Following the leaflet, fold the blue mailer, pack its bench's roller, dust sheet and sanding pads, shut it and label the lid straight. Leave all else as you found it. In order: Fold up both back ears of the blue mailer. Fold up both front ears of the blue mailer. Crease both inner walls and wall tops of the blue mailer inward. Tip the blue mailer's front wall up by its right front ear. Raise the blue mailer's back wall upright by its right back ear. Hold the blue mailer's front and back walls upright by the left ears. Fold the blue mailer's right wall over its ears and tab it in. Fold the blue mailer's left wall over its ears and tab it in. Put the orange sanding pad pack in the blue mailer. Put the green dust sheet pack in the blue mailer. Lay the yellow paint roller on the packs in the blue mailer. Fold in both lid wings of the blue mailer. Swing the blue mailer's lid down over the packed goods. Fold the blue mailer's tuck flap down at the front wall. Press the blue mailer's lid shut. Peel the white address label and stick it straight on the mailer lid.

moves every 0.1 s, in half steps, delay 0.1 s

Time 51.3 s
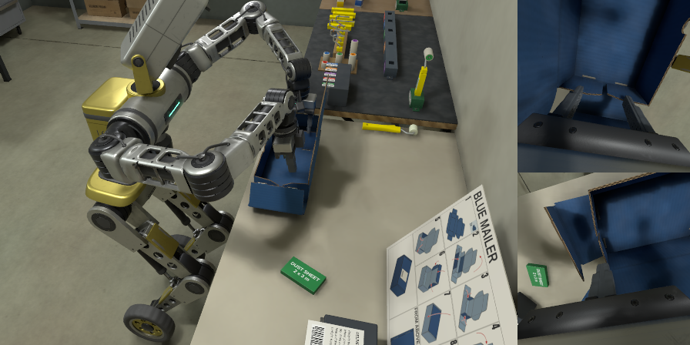C541 R521686466519598496523500597000e473637407 L529698530501600500403501524072e497629593

R495498488503502502540
R483498472507500504540
R476502461513498505540
R482530467516498504540
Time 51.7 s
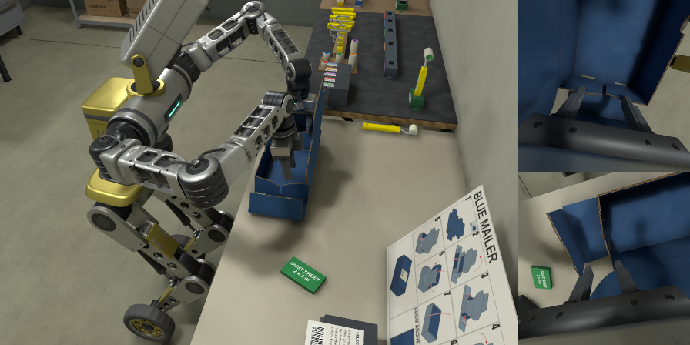C541 R519686462517599500524496597054e471638403 L529699530501600500403501524066e497629593

R490562481515500502540
R497576494513500498530
R501574498511500497500
R502566501511500497500
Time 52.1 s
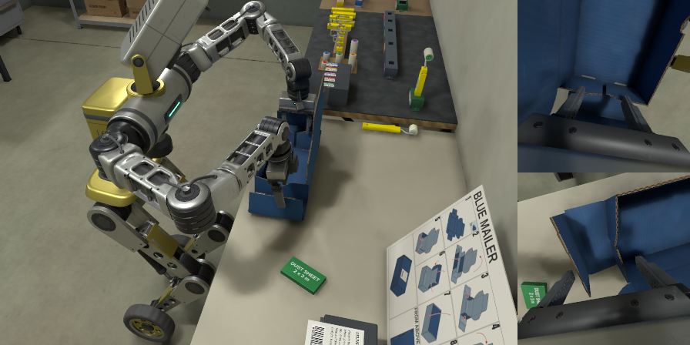C541 R516699458517598511524485596110e465646394 L529699530501600500403501524066e497629593

R502558501511500497500
R502548505513500498500
R504538509513500498500
R507520513511500497500
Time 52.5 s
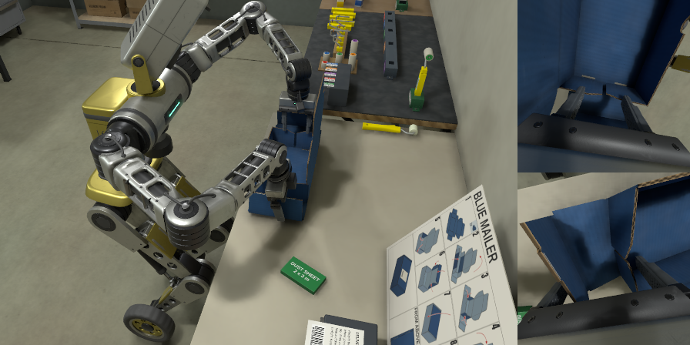C541 R516710459519596520523476594110e462655391 L529699530501600500403501524066e497629593

R507502516510500499500
R506482515513500498500
R505468519516500495500
R505458524522498494500
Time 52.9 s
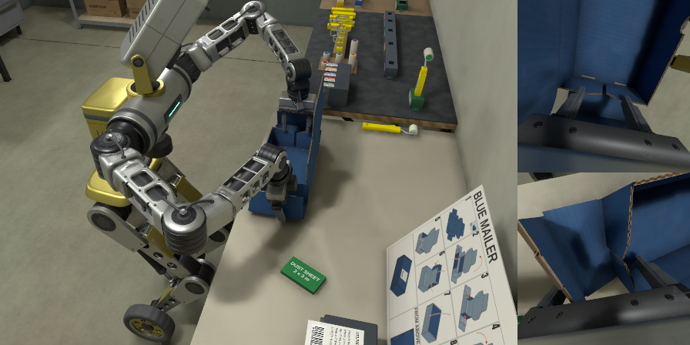C541 R517709460521594527523468592110e461657390 L529699530500600500403500524067e497629593

R506454526525498493500e486492488
R508458527524500495500 Le502500497
R508462530524500495500
R509466533524500495500
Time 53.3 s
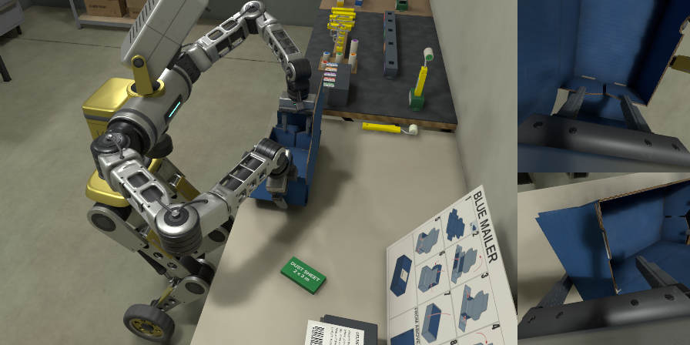C541 R518699466525587542521452585110e458655388 L529699530501600500403501524064e497629593

R511472534524500495500
R508486527522500494500
R506500515517502494500
R503502506510502494500
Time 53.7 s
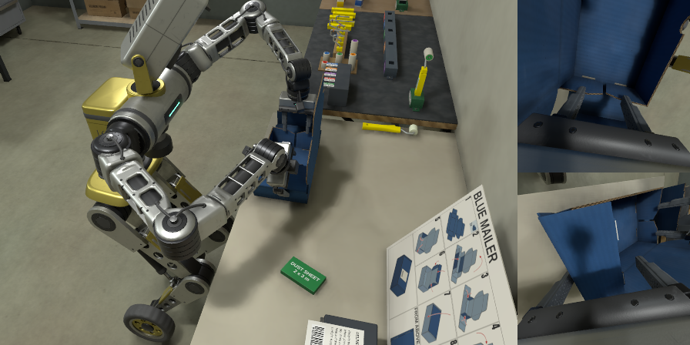C541 R520695472529578556519438576110e457658387 L529699530501600500403501524065e497628593

hold
hold
R504502500502500501460
R506502501502500501460
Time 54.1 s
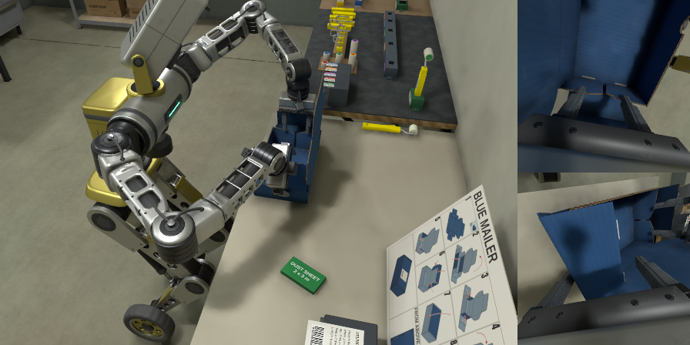C541 R520695472531576558518436575110e456659386 L529699530501600500403501524065e497628593

R506502501500500500460
R504500500500500500480
R503502502498500499500
R503504504494502499500
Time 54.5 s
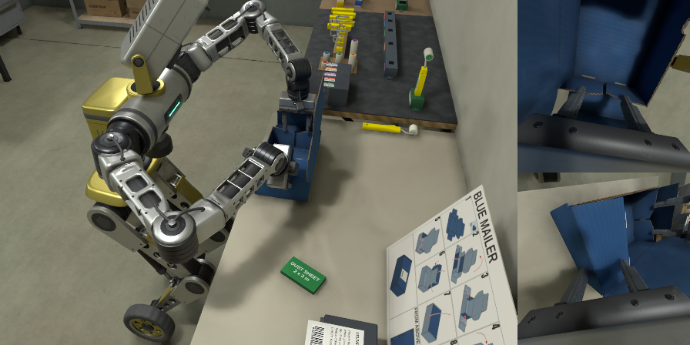C541 R520695472530576558518436574059e456659386 L529699530501600500403501524065e497628593

R502510505483502502500
R503514506473504503500
R504520505467506502500
R504524505463506500500
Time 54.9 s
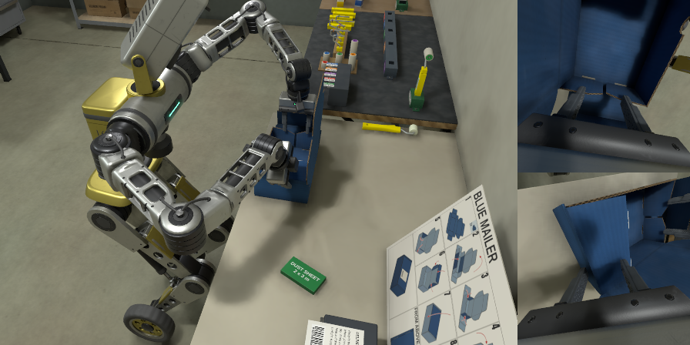C541 R521697472531584545521448583059e460656389 L529699529501600500403501524065e497628592

R504530505464504498500
R505534503466504499500
R505536498466504499500
R503534495469502499500
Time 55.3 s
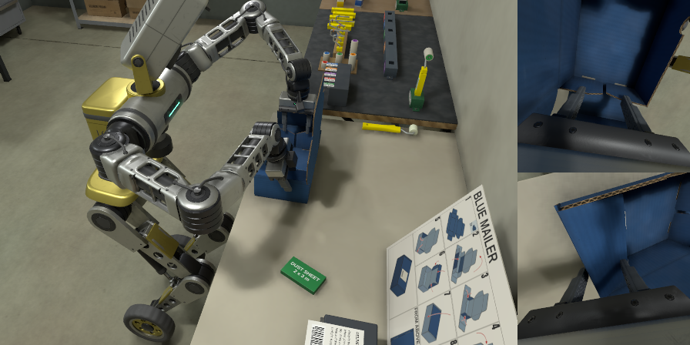C541 R521702473533592519523472593058e468651398 L529699529501600499403501524065e497628592

R501532489471502498500
R503530483471502498500
R501528478473502499500
R502522476479500497500
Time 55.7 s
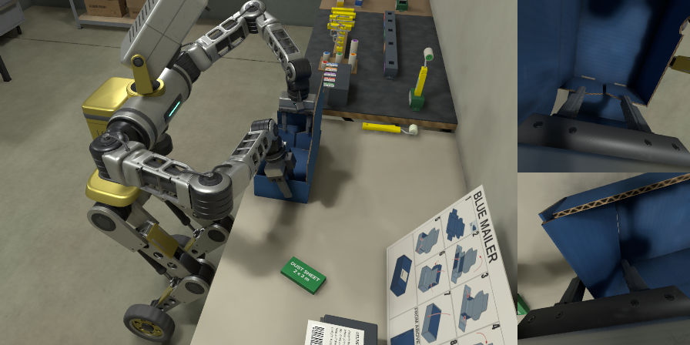C541 R521709471535594498524493597059e474649405 L529699530500600499403501524065e497628592

R502512485488500498500 L501516503502500501500
hold
hold
R507508495499500497460
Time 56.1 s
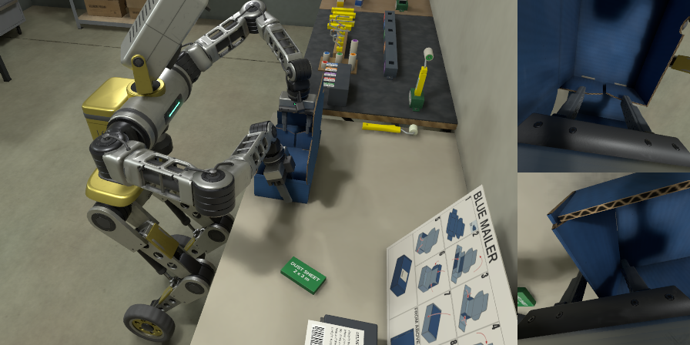C541 R521711468537593491524500597059e475648407 L529699530500600500403500524065e497628592

R511514492498500495460
R508516493497500496460
R506516490497502498500
R504518493496502500500
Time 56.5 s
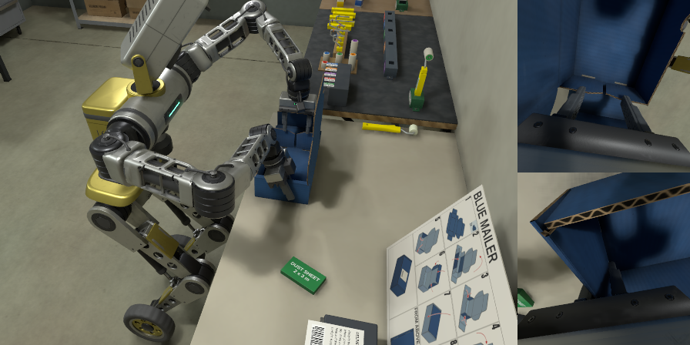C541 R522712467539591491524500597018e475649407 L529699529501600500403501523065e497628592

R504520493492500502500
R502522492488500505500
R500524491488500505500
R500528491486502504497
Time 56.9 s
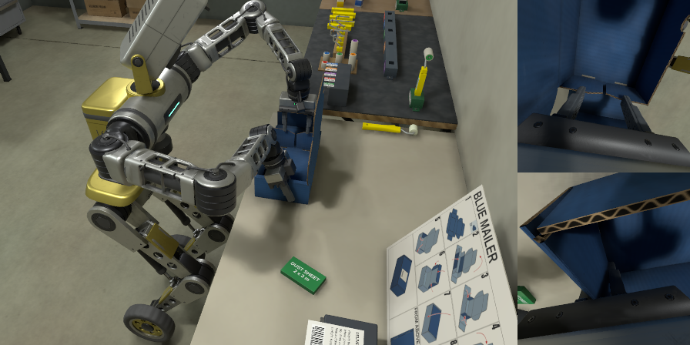C541 R522714467539591486523505597017e476649408 L529699529501600500403501523065e497628592

R500530491486502504500
R501534494489500503500
R503538495492500502500
R503542495493500501500
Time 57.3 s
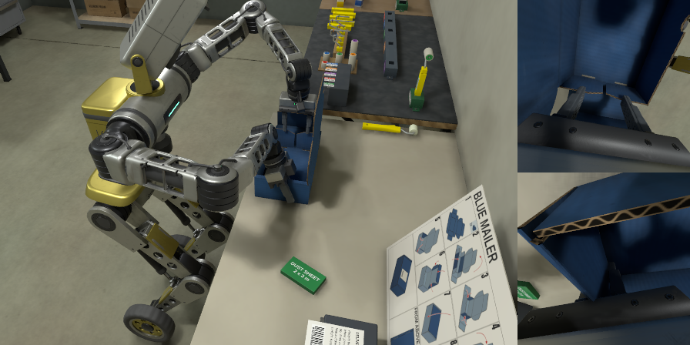C541 R522714466536591480524511597018e477649410 L529699529501600500403501523065e497628592

R505542496
hold
hold
R505540498495500497490
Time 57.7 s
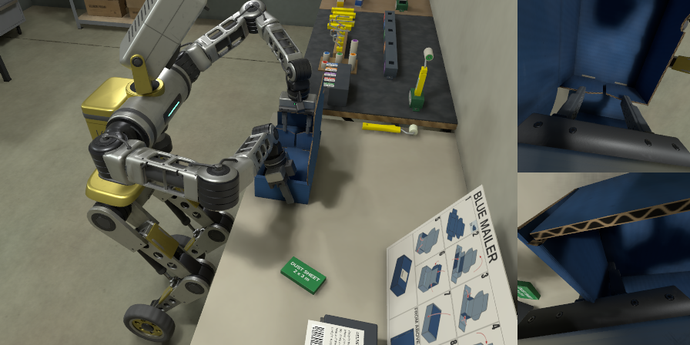C541 R522715465535591480524512596018e477649411 L529699529501600500403501523065e497628592

hold
hold
hold
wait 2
R505542496492498498509
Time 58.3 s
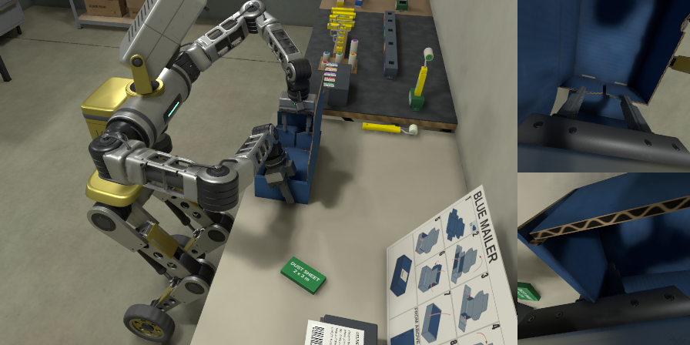C541 R522715465535592480524511596016e477649411 L529699529501600500403501523065e497628592

R505546496489498499500
R506546494
R506546494492500498500
R506546494492500498506
